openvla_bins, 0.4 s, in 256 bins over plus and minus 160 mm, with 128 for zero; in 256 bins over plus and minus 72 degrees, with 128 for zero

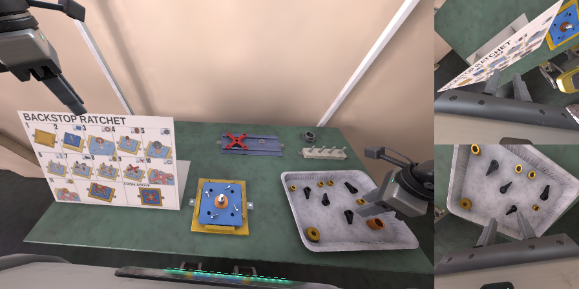R 391 158 379, 0 64 77, 75 -51 42, 44. L -282 -81 289, 0 65 76, 63 59 -50, 30. Base. Head 4 50. Camera 501, 0 -64 -77

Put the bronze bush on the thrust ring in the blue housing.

181 157 137 128 145 148 101 128 128 128 128 128 128 69 128 128 128 128 128
